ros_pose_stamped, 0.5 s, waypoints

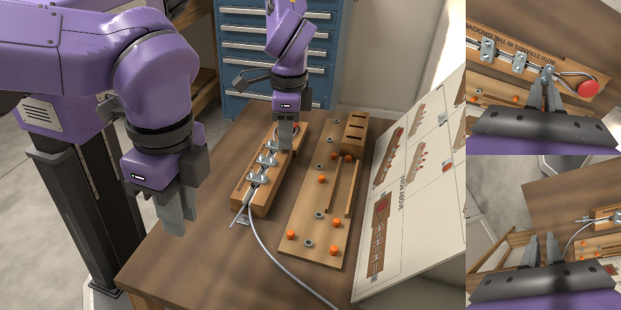R 418 -277 143, 0 0 -100, 1 100 0, 18. L 456 50 60, 0 1 -100, -25 97 1, 12. Base. Camera 623 -520 472, -36 71 -60, 91 42 -5
right_pose: {position: {x: 0.4176, y: -0.2766, z: 0.1427}, orientation: {x: -0.006, y: -1.000, z: 0.000, w: 0.002}}
right_gripper: {position: 0.0176}
left_pose: {position: {x: 0.4560, y: 0.0505, z: 0.0602}, orientation: {x: -0.126, y: 0.992, z: 0.003, w: 0.001}}
left_gripper: {position: 0.0123}
base: {forward: 0.0000, left: 0.0000, turn_left: 0.000}

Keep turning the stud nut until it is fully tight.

right_pose: {position: {x: 0.4178, y: -0.2768, z: 0.1426}, orientation: {x: -0.006, y: -1.000, z: 0.000, w: 0.002}}
left_pose: {position: {x: 0.4524, y: 0.0390, z: 0.0600}, orientation: {x: 0.465, y: 0.885, z: 0.000, w: 0.002}}
left_gripper: {position: 0.0001}
base: {forward: 0.0000, left: 0.0000, turn_left: -0.001}
